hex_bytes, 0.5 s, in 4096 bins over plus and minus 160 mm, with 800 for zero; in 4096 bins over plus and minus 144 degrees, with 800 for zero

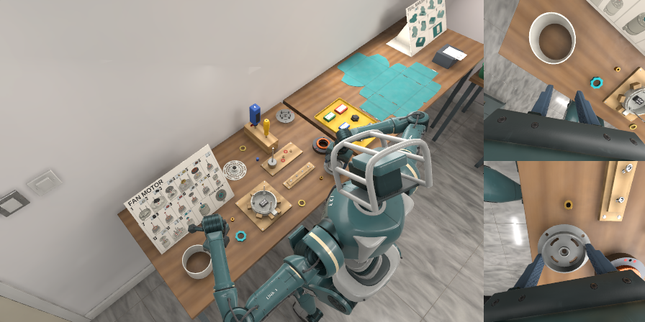R 400 1317 895, 0 100 0, -82 0 57, 78. L -135 1186 440, 0 100 0, 44 0 90, 43. Base. Camera 2147, -3 82 58, 100 4 0

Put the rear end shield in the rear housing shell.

D7DAAA57880180098C60A8008008008008008009C8800800800
